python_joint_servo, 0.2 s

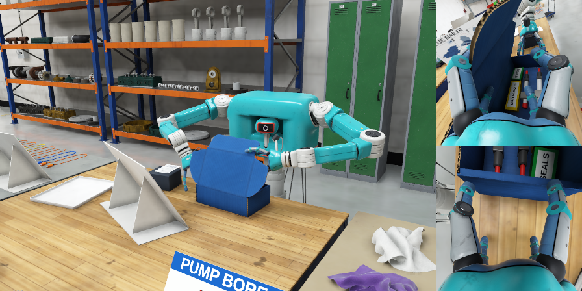R joints 61 53 -59 97 97 -63 92, 486 -134 853, 2 56 -83, 72 -58 -37, 126, tips 0 -72 123, 77 0 121, 0 72 123, -73 0 123. L joints 54 64 -55 102 -25 30 -147, 507 128 986, 24 -96 -16, -87 -29 39, 92, tips 0 52 123, 56 0 123, 0 -54 123, -52 0 123. Torso joints 386. Base. Camera 1796 787 1454, -82 -51 -26, -53 85 -2
right.servo_j([1.068, 0.919, -1.022, 1.687, 1.698, -1.092, 1.608])
right.gripper.move(0.126)
right.move_thumb(0.000, -0.072, 0.123)
right.move_index(0.077, 0.000, 0.121)
right.move_middle(0.000, 0.072, 0.123)
right.move_ring(-0.073, 0.000, 0.123)
left.servo_j([0.935, 1.125, -0.967, 1.784, -0.432, 0.518, -2.572])
left.gripper.move(0.092)
left.move_thumb(0.000, 0.052, 0.123)
left.move_index(0.056, 0.000, 0.123)
left.move_middle(0.000, -0.054, 0.123)
left.move_ring(-0.052, 0.000, 0.123)
torso.move(0.386)
base.move(0.000, 0.000, 0.000)

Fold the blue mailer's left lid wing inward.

right.servo_j([1.078, 0.904, -1.036, 1.669, 1.700, -1.117, 1.614])
right.move_index(0.058, 0.000, 0.127)
right.move_middle(0.000, 0.072, 0.124)
left.servo_j([1.026, 1.124, -1.089, 1.719, -0.299, 0.588, -2.291])
left.gripper.move(0.098)
left.move_thumb(0.000, 0.051, 0.123)
left.move_index(0.040, 0.000, 0.124)
left.move_middle(0.000, -0.060, 0.122)
